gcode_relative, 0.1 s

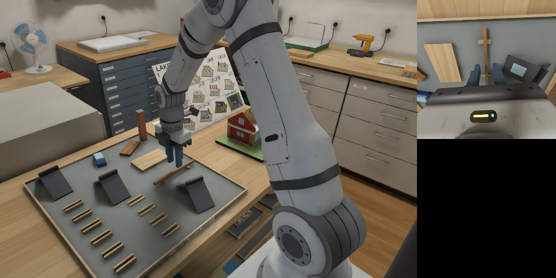R 552 -62 62, 0 0 -100, -99 -14 0, 28. Base. Camera -56 345 585, 63 -57 -52, -67 -74 1

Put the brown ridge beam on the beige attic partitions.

G91 G1 X0.0 Y-0.1 Z-4.2 A-0.1 B0.2 C-0.8 S28.1
